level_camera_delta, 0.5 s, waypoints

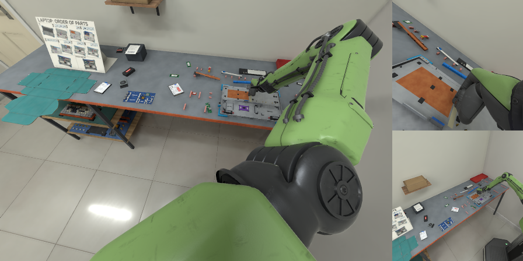R 325 580 610, 0 99 11, 13 -11 99, 0, tips 21 44 80, 18 44 123, 6 43 74, -10 40 66. Base. Camera 600, 0 86 52, 100 0 0

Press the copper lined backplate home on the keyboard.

R499509497498500500500t500500500i499505502m500500500r500500500 B500500501
